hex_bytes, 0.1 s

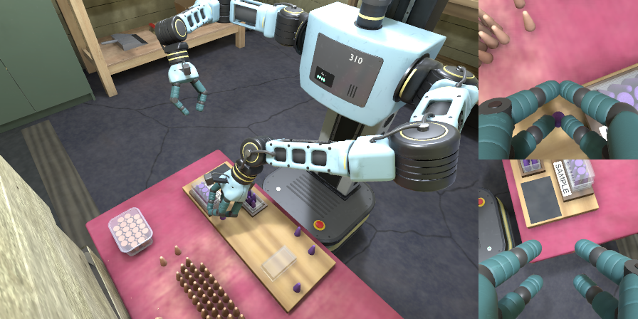R -143 506 679, 21 87 -46, -91 0 -41, 28, tips 19 -22 131, 19 22 131, -19 22 131, -19 -23 131. L -57 628 396, -47 87 -16, -31 0 95, 0, tips 19 7 130, 19 -6 130, -19 -10 131, -19 10 131. Base. Camera 710, 0 73 68, 100 0 0

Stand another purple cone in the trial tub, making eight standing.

800800800800800800BFA8008008008008008008008008008008008007A883374A7A27FF8A6FFF800800800800800800800800800800800800800800800
